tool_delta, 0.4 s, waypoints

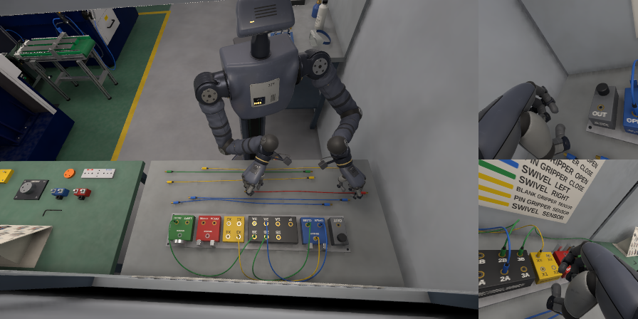R 2 870 329, -4 95 -32, -66 -26 -71, 9, tips 18 30 107, 17 65 108, 6 44 74, -10 40 66, -21 38 59. L 385 877 311, 5 96 -27, -60 24 76, 10, tips 18 -29 107, 18 -65 108, 6 -43 74, -10 -41 66, -21 -39 59. Base. Camera 1053, -7 87 49, 100 8 0

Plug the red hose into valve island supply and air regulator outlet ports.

R452476512500462468500t501499500i500500500m500500500r500500500l501500500 L432489522500467532501t500501500i500500500m500500500r500500500l500500499 B500500500
